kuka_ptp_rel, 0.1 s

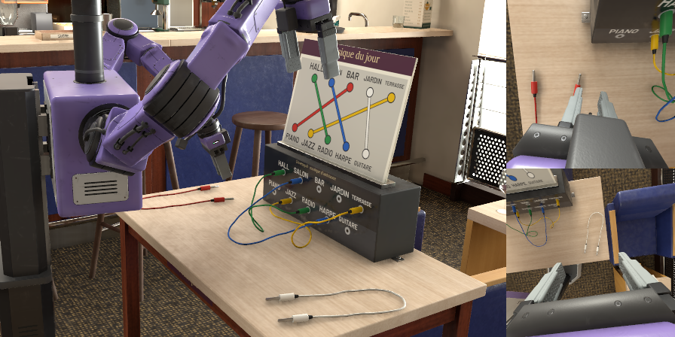R joints 161 65 67 95 49 157 -51, 397 -366 482, 25 3 -97, 25 -97 4, 94. L joints 143 57 28 137 59 64 -123, 426 229 101, 35 -1 -94, 0 -100 1, 30. Torso joints 732. Base. Camera -89 -1396 644, 33 90 -30, 94 -34 3

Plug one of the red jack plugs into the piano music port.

L: PTP_REL {A1 -1.39, A2 0.32, A3 -0.95, A4 -0.48, A5 -1.60, A6 -1.29, A7 0.46}
